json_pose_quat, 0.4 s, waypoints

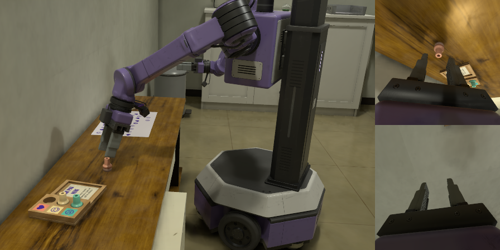R 533 -257 144, 89 45 0, -45 89 0, 44. L 298 616 64, 18 29 -94, -85 52 0, 44. Base. Camera -344 1401 502, 42 -84 -34, -89 -45 3
{"right": {"position": [0.533, -0.257, 0.144], "rotation": [0.688, -0.166, 0.687, 0.163], "gripper": 0.044}, "left": {"position": [0.298, 0.616, 0.064], "rotation": [0.152, -0.480, 0.860, 0.085], "gripper": 0.044}, "base": [0.000, 0.000, 0.000]}

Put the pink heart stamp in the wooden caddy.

{"right": {"rotation": [0.688, -0.167, 0.688, 0.162]}, "left": {"position": [0.299, 0.615, 0.031]}, "base": [0.000, 0.000, -0.001]}
